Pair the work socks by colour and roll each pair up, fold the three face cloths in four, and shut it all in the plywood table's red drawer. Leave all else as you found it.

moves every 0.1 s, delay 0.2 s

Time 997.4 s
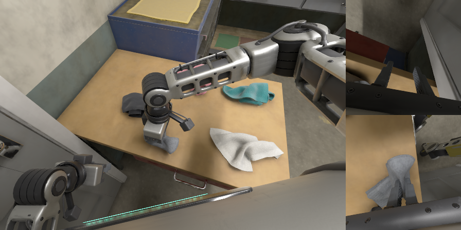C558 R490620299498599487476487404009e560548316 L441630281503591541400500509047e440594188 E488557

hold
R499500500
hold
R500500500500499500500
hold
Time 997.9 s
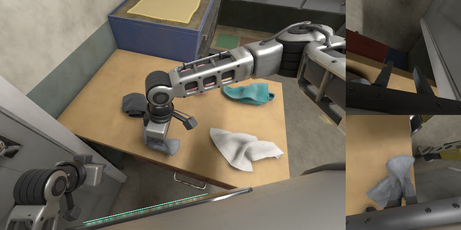C558 R491619297497598483480483404009e562548316 L441630281503591541400500509047e440594188 E488557

hold
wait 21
R498501501496497502500
R496502502492494504500
R495502503491492504500
R495502503491492504500
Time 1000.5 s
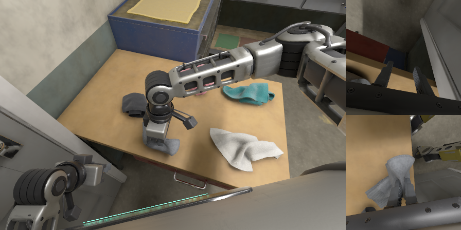C558 R490619297496598481482481404009e562548316 L441630281503591541400500509047e440594188 E488557

R495502502491492504500
R495502503491493504500
R495502507490495504500
R496503510488497504500
R496503510487497503500
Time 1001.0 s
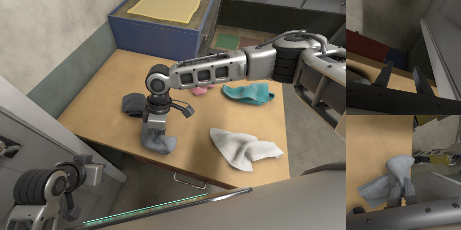C558 R488620299493593464497464407009e561552315 L441630281503591541400500509047e440594188 E488557

R496503511488498503500
R496503511488498503500
R496503512488498503500
R497505512489499502500
R497506513491500502500
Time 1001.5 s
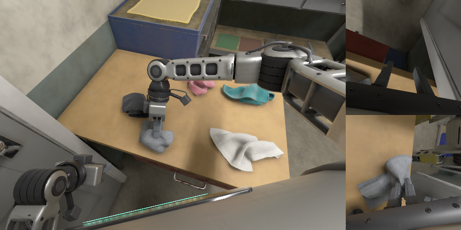C558 R485622305490582444504444418009e557557313 L441630281503591541400500509047e440594188 E488557

R497507513492500502500
R498507514493501502500
R498508514493501501500
R498507513493501501500
R498504507
